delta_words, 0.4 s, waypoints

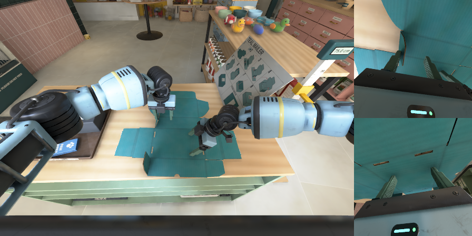R 66 521 289, -51 86 1, -2 0 -100, 90. L -63 478 404, -1 100 1, 100 1 -4, 60. Base. Head 0 50. Camera 539, 0 77 64, 100 0 0

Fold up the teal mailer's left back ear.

R left 1 down 11 near 2 tipaway 0 open 1 L right 37 down 41 tipaway 0 close 1 B500500500 E501500
